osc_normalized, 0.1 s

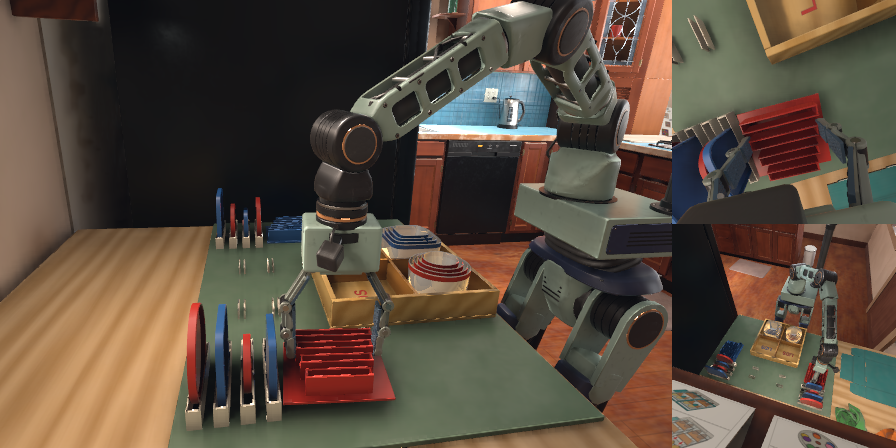R 606 279 59, 1 -1 -100, -100 8 -1, 106. Base. Camera 718 786 408, -20 -93 -32, -98 19 4

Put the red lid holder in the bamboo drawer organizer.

[-0.011, -0.024, 0.095, 0.002, 0.009, 0.056, -0.39, 0.000, 0.000, 0.000]
